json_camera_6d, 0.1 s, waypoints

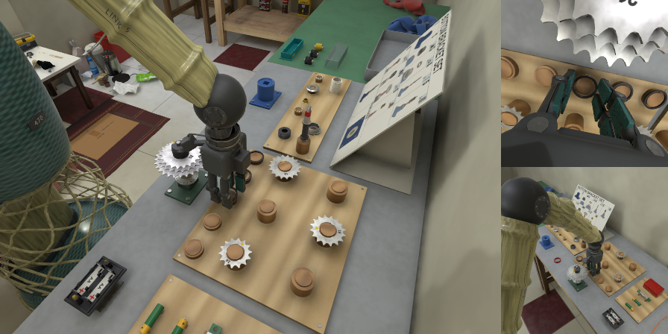R -49 51 654, 0 68 73, 51 -63 58, 41. Camera 546, -1 -68 -73
{"arm": {"position": [-0.049, 0.051, 0.654], "rotation": [-0.860, -0.372, 0.349, 0.510, -0.632, 0.583], "gripper": 0.041}}

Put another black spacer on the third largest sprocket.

{"arm": {"position": [-0.054, 0.022, 0.626], "rotation": [-0.861, -0.370, 0.349, 0.509, -0.632, 0.585], "gripper": 0.028}}
